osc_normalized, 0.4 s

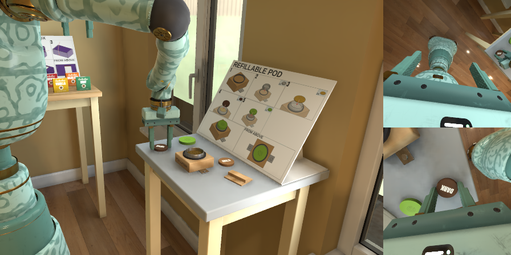R 318 -390 17, -1 0 -100, -77 64 1, 46. L 349 -6 339, 0 0 -100, 0 -100 0, 110. Base. Camera -412 -922 403, 82 47 -34, 51 -86 3

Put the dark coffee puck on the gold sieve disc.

[-0.005, -0.016, 0.295, 0.000, 0.000, 0.000, 0.23, 0.000, 0.000, 0.000, 0.000, 0.000, 0.000, -1.00, 0.000, 0.000, 0.000]
